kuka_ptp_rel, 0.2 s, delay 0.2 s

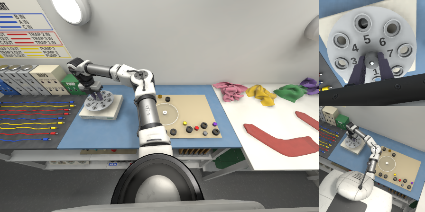R joints -2 96 -93 69 -83 89 -104, 746 378 102, 0 -1 -100, -9 -100 1, 25. Torso joints 633. Base. Head -2 50. Camera 247 -2 600, 64 -2 -76, -3 -100 0

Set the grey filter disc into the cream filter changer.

PTP_REL {A1 0.00, A2 -0.35, A3 -0.24, A4 0.05, A5 -0.24, A6 -0.36, A7 0.04}
GRIP(13.5)
